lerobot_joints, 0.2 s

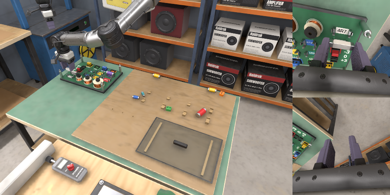R joints 75 79 -87 131 -99 83 -106, 360 -361 229, 0 0 -100, -38 -93 0, 32. L joints 69 4 -97 79 71 -79 90, 482 -78 85, 0 1 -100, 20 -98 -1, 47. Torso joints 509. Base. Camera 1029 918 744, -60 -46 -66, -60 80 0
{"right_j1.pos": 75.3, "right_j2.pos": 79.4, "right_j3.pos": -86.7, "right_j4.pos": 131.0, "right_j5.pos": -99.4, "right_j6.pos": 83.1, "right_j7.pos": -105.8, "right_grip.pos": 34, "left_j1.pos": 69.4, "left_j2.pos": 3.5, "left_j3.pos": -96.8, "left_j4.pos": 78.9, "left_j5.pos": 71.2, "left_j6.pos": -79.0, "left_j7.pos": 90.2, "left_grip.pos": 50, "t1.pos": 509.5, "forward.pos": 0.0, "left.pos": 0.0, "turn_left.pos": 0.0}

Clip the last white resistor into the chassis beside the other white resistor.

{"right_j1.pos": 75.3, "right_j2.pos": 79.4, "right_j3.pos": -86.7, "right_j4.pos": 131.0, "right_j5.pos": -99.4, "right_j6.pos": 83.0, "right_j7.pos": -105.9, "right_grip.pos": 34, "left_j1.pos": 68.6, "left_j2.pos": 3.2, "left_j3.pos": -97.2, "left_j4.pos": 77.9, "left_j5.pos": 70.1, "left_j6.pos": -78.0, "left_j7.pos": 90.4, "left_grip.pos": 39, "t1.pos": 509.5, "forward.pos": 0.0, "left.pos": 0.1, "turn_left.pos": 0.0}
